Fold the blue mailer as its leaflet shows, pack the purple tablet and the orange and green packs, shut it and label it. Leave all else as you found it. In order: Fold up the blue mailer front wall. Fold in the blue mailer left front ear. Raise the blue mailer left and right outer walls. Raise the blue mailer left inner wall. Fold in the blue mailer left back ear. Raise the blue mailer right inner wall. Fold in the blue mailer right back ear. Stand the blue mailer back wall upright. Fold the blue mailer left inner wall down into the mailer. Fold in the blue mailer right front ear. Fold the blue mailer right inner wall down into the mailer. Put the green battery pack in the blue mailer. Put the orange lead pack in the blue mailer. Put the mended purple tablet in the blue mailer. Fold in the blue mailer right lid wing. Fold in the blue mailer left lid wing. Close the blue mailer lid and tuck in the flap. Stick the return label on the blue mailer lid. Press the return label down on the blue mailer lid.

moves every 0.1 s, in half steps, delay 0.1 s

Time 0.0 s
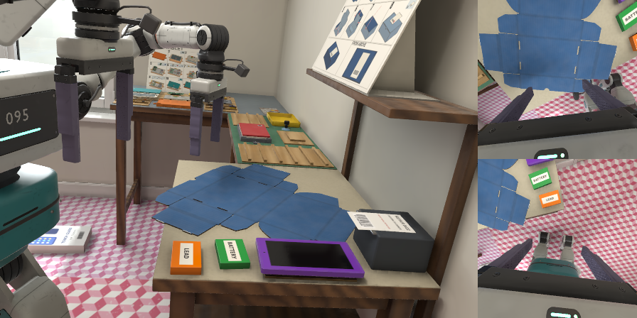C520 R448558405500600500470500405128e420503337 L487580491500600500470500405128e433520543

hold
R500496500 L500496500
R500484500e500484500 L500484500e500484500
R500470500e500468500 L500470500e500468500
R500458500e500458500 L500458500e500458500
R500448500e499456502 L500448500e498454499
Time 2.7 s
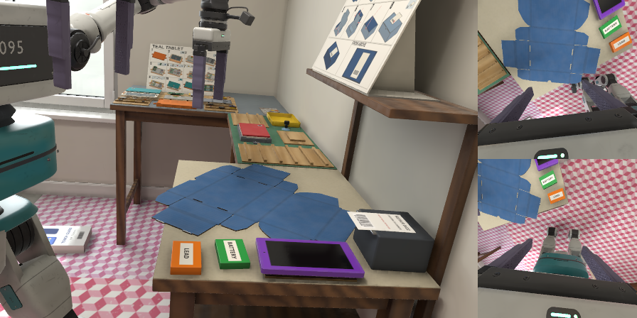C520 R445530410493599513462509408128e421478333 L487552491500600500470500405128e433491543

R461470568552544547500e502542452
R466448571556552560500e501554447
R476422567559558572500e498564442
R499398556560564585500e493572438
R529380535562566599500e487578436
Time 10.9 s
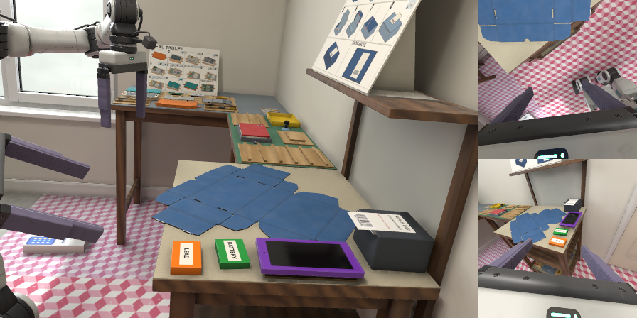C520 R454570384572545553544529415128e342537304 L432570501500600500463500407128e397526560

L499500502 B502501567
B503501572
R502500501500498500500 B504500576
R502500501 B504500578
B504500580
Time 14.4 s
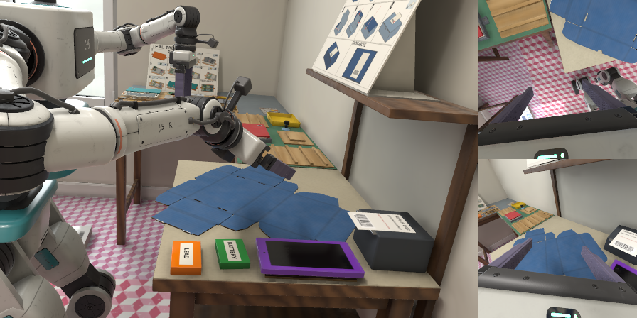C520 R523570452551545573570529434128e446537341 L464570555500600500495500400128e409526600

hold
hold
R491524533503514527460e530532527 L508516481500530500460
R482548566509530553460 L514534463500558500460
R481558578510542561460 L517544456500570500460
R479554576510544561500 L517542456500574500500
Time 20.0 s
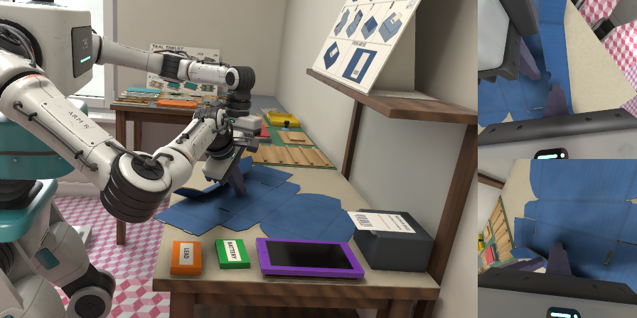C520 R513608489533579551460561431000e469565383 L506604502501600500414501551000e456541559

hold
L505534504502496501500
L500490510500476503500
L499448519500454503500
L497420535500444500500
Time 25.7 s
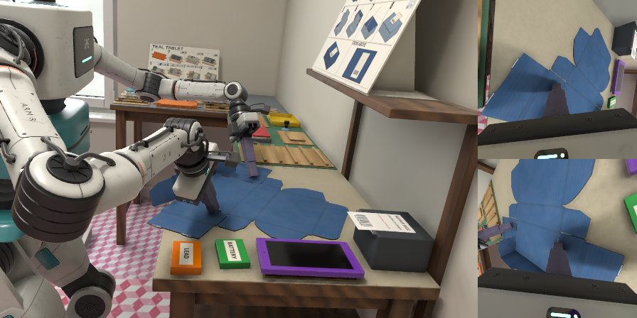C520 R496608461522580556472560425000e454555353 L521608517528579446531439427000e432560580

R525522503496472502500 L450528525503474510500e449494537
R534522505497472500500 L455528524503474510500e453494530
R538524505496474499500 L456528520503474510500
R540524506496474499500 L454528519503474510500
R539524514497474498500 L453528520500474510500
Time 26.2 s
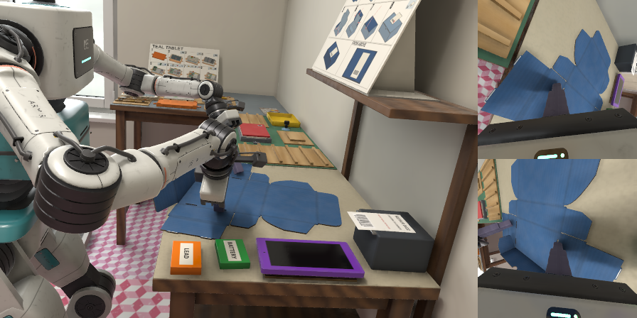C520 R500608462505580560492560420000e459554357 L511608523541579454549439438000e417558590

R536524521497476498500 L454528523500474510500
R528522520497482498500 L462528519502480511500
R517522514498490499500 L472528512503488510500
R513522509500496497500
hold
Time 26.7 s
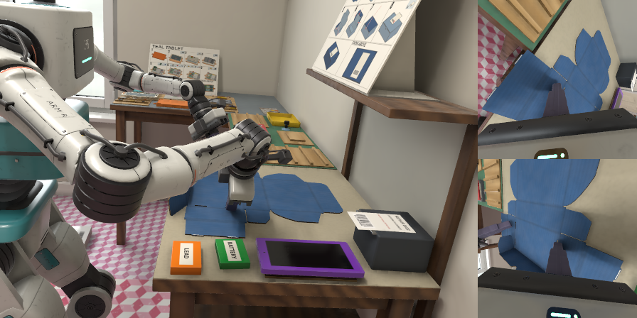C520 R506608465493580559508559420000e466555366 L504608527549579463561438450000e408556594

hold
hold
R503494502498510499500 L494498501501510508500
R503470507498516499500 L499472504503518510500
R495468538498512499500 L494464525515528511500
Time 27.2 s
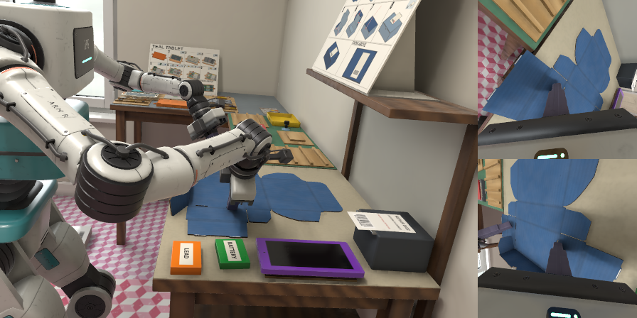C520 R507608465494581559507559420000e466555366 L503608527547580462561440449000e408556594

R486482571e528494540 L480468545525536513500
R483496589 L472482559530540517500
R486500588500498500500 L474486560531540515500
R484500587 L477492560531540515500
R485502583501498498500 L478500561531538515500
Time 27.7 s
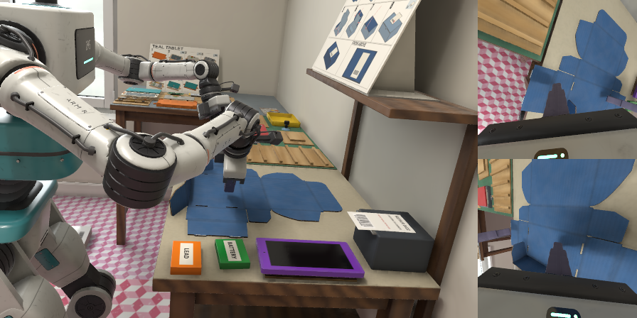C520 R504603483497581558504558419000e472554377 L498600539525592469546460421000e415549595

R490516552 L480508562531538515500
R498534516 L483514562531538515500
R501540498 L487516559533540516500
R498536499 L489518553529536514500
R498530499 L494524533519522508500
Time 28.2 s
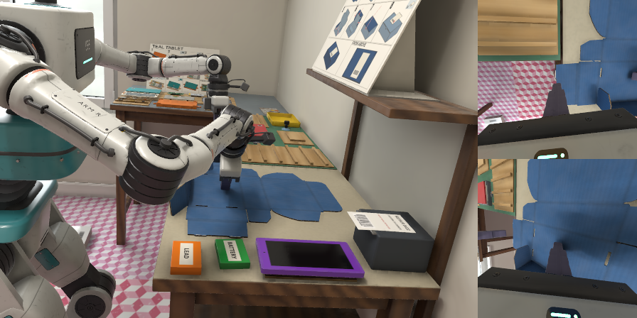C520 R502608494497581559505559419000e474558386 L493602555504600492516491402000e422546592

L497530510508508503500
L502534497e498506499
L503534492e502506497
L504522488
L504510481
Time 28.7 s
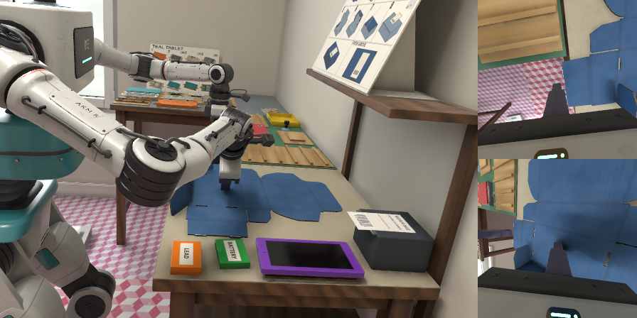C520 R502608494497580560505560420000e473558385 L492609559500600500506500400000e424547591

L502502480
L502498484
L502488487
L502476487
L502466480
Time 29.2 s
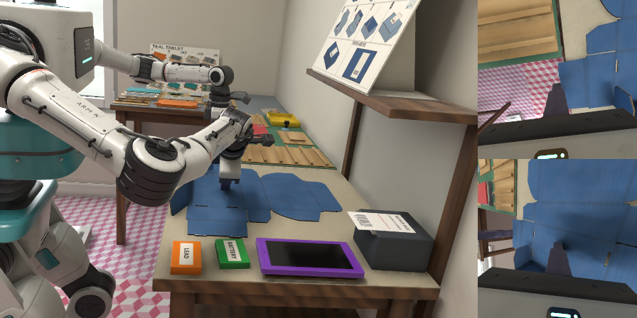C520 R502608494497580560505560420000e474558385 L492609556500600501507501400000e426548590

L503460472
L504456456
L504458439
L507474419
L507498409
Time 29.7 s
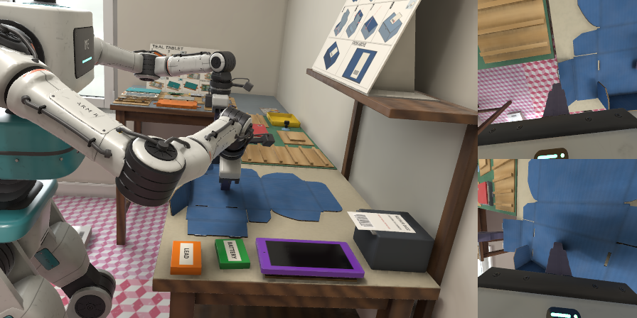C520 R502608494497580560505560420000e474558385 L492597549500600502507502400000e430545588

L507522419
L507530436
L521498485
L537460534e512468501
L560452550
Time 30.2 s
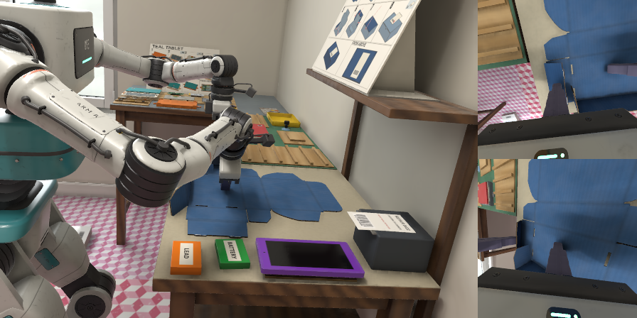C520 R502608494497580560505560420000e473558385 L496597533500600501506501400000e440545580

L578472546
L587506530
L581536521
L552570513
L524586508
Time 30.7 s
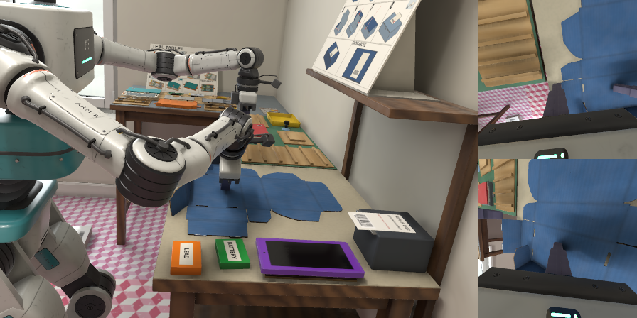C520 R502608494497580560505560420000e473558385 L514595542499600500506500400000e447542573

L506562505
L503524502
hold
hold
hold
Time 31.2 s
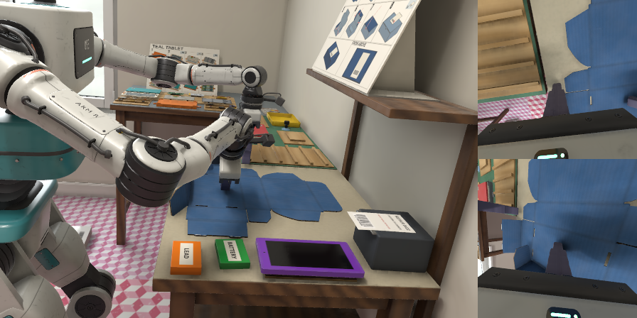C520 R502608494497580560505560420000e473558385 L517606543500600500506500400000e447546571

hold
L502504501
hold
L502504501
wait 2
L501518498
L499530494
L499524484
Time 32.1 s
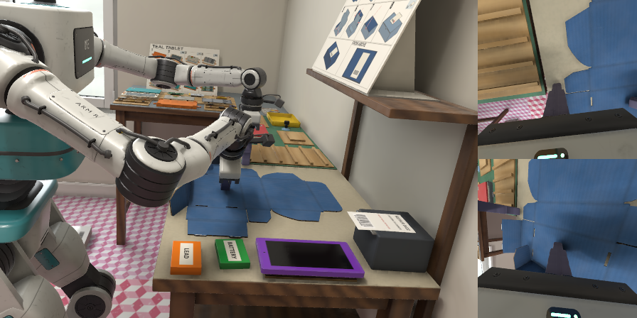C520 R502608494497580560505560420000e473558385 L516609543500600500506500400000e447547571

L502506480
L502492477
L504476481
L505458476
L506450465e513474492
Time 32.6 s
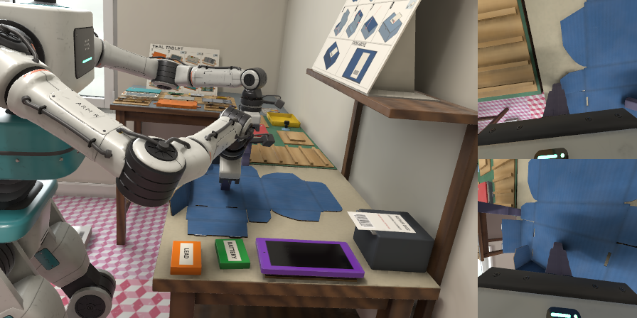C520 R502608494497580560505560420000e474558385 L516606540500600501507501400000e448547570

L507452446
L507464429
L509486415496500499500
L510504418
L507520429
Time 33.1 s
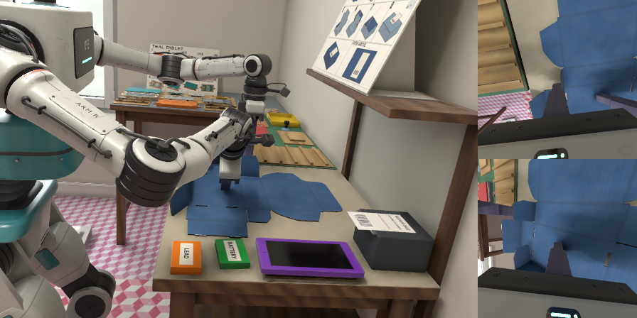C520 R502608494497580560505560420000e473558385 L517597522500600501507501400000e455543561

L506538437
L506554455
R498520496494500501500 L505550469
R492478477487500501500 L502498480
R485432452477500501500e521440485 L500442480496500499500
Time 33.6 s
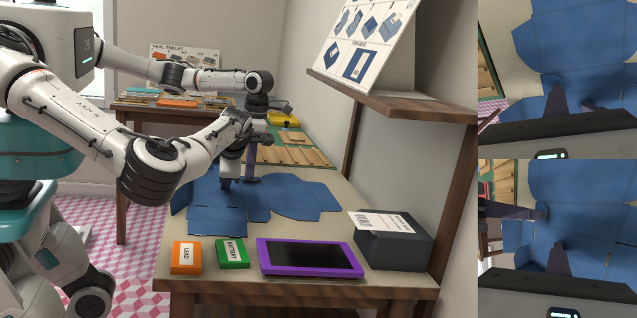C520 R501608494497581559505559419000e474558385 L518606511500600500507500400000e457547554

R486408423464500499500 L485418472484500498500
R489424399451500497500 L467430464468500499500e485490541
R497458382445498497500 L449462458457500498500e463524562
R500486370444498499500 L435488450451500497500e444554568
R501498365450500498500 L430514450448500497500
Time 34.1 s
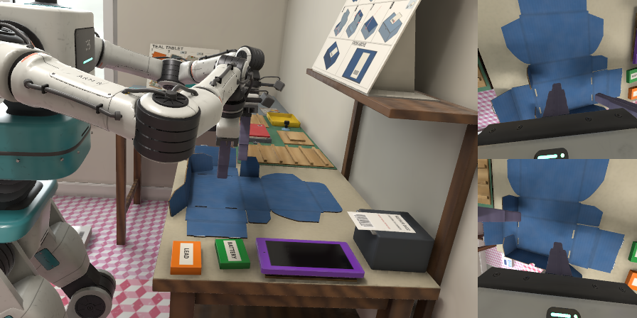C520 R499592466499598518506518402000e479538382 L508591500503596471506471405000e450549565

R502502364460500498500 L437530454450500498500
R502508364478500499500 L457556464458502500500
R501522372492500501500 L479576475471502499500
R501562407 L492570487483500500500
R502590450e471528462 L498554499
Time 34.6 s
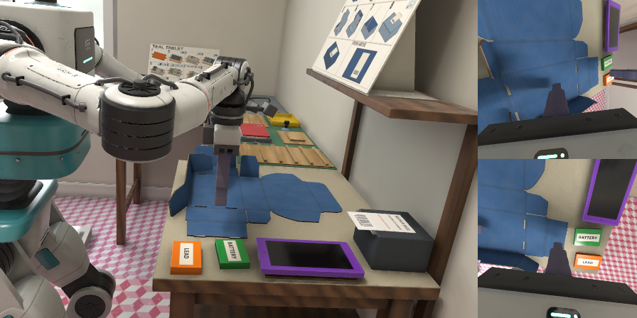C520 R500595435500600501506501400000e473535367 L498604492504582442505442419000e436564573

R501566478 L500542503
R500524493 L500536503
L498534520
L496532536
L496532539
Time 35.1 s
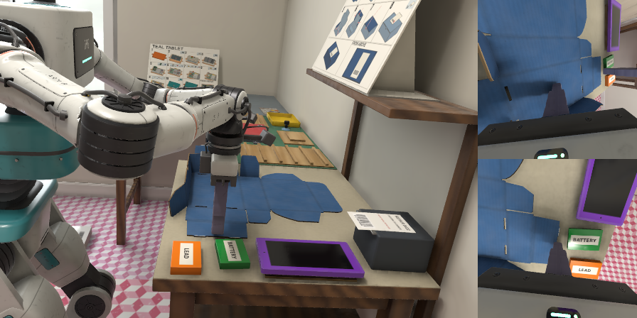C520 R499607430500600500506500400000e468539362 L498608492505579438504438421000e433568573

hold
hold
hold
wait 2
R503502502
R505502504
